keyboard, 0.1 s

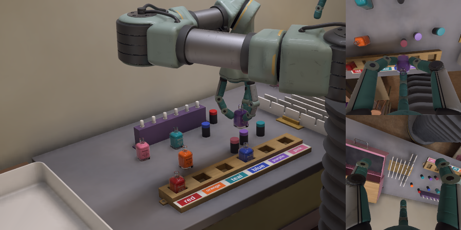R 414 317 1237, 0 100 0, -92 0 -40, 142, tips 0 -82 147, 71 41 147, -71 41 147. L 129 498 1104, 0 100 0, 51 0 86, 27, tips 0 21 146, 19 -12 146, -18 -11 145. Base. Camera 616, -3 41 91, 100 6 0

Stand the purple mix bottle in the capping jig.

L> d13 f10 s2 q1 x15 index 0 1 0
